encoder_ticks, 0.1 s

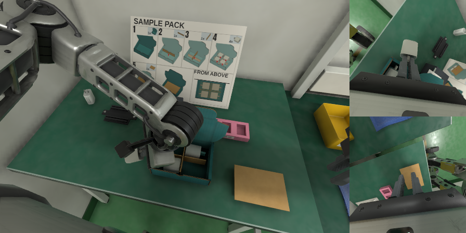R joints 53 67 -54 129 -101 99 -33, 334 -260 184, 0 0 -100, -100 0 0, 19. L joints 86 25 -114 125 -106 101 45, 296 163 115, 8 48 -87, 84 44 32, 6. Torso joints 448. Base. Head 17 52. Camera 112 22 534, 59 18 -78, 30 -96 0
2647,2805,1430,3517,904,3178,1674,19,3027,2330,753,3470,845,3194,2564,6,448,0,0,2048,2243,2634

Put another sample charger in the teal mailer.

2644,2805,1429,3516,901,3174,1673,19,3030,2225,788,3384,905,3182,2460,6,449,0,0,2048,2243,2634
